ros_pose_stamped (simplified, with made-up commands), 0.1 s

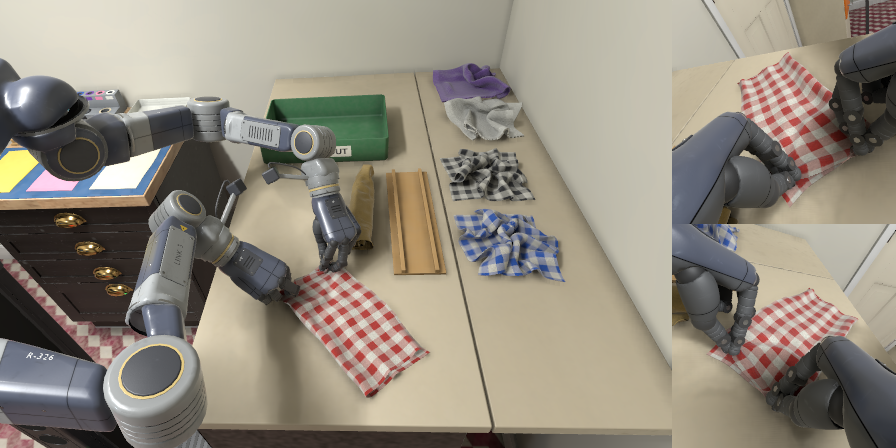R 444 89 15, 19 23 -95, 86 -51 5, 0, tips 15 46 124, 24 46 124, 9 57 124, -10 43 56, -22 42 51. L 519 141 16, -19 -19 -96, -57 82 -5, 0, tips 14 -46 123, 23 -47 124, 6 -53 124, -10 -43 56, -22 -42 51. Base. Camera 602 -387 641, -7 71 -70, 100 4 -7
right_pose: {position: {x: 0.4437, y: 0.0895, z: 0.0153}, orientation: {x: -0.856, y: -0.494, z: -0.143, w: 0.055}}
right_gripper: {position: 0.0000}
right_thumb: {thumb_x: 0.0145, thumb_y: 0.0458, thumb_z: 0.1243}
right_index: {index_x: 0.0238, index_y: 0.0462, index_z: 0.1244}
right_middle: {middle_x: 0.0092, middle_y: 0.0566, middle_z: 0.1237}
right_ring: {ring_x: -0.0099, ring_y: 0.0431, ring_z: 0.0557}
right_little: {little_x: -0.0218, little_y: 0.0419, little_z: 0.0510}
left_pose: {position: {x: 0.5195, y: 0.1414, z: 0.0162}, orientation: {x: 0.294, y: -0.946, z: 0.062, w: 0.117}}
left_gripper: {position: 0.0000}
left_thumb: {thumb_x: 0.0139, thumb_y: -0.0458, thumb_z: 0.1233}
left_index: {index_x: 0.0229, index_y: -0.0468, index_z: 0.1245}
left_middle: {middle_x: 0.0056, middle_y: -0.0532, middle_z: 0.1237}
left_ring: {ring_x: -0.0103, ring_y: -0.0429, ring_z: 0.0558}
left_little: {little_x: -0.0220, little_y: -0.0421, little_z: 0.0509}
base: {forward: 0.0000, left: 0.0000, turn_left: 0.000}

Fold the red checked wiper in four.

right_pose: {position: {x: 0.4436, y: 0.0891, z: 0.0109}, orientation: {x: -0.856, y: -0.494, z: -0.139, w: 0.056}}
right_thumb: {thumb_x: 0.0209, thumb_y: 0.0840, thumb_z: 0.1019}
right_index: {index_x: 0.0167, index_y: 0.0288, index_z: 0.1149}
right_middle: {middle_x: 0.0046, middle_y: 0.0397, middle_z: 0.1151}
right_ring: {ring_x: -0.0100, ring_y: 0.0437, ring_z: 0.0554}
right_little: {little_x: -0.0215, little_y: 0.0419, little_z: 0.0509}
left_pose: {position: {x: 0.5204, y: 0.1428, z: 0.0135}, orientation: {x: 0.296, y: -0.946, z: 0.060, w: 0.118}}
left_thumb: {thumb_x: 0.0202, thumb_y: -0.0789, thumb_z: 0.1033}
left_index: {index_x: 0.0180, index_y: -0.0311, index_z: 0.1158}
left_middle: {middle_x: 0.0043, middle_y: -0.0362, middle_z: 0.1145}
left_ring: {ring_x: -0.0107, ring_y: -0.0434, ring_z: 0.0556}
left_little: {little_x: -0.0214, little_y: -0.0414, little_z: 0.0511}
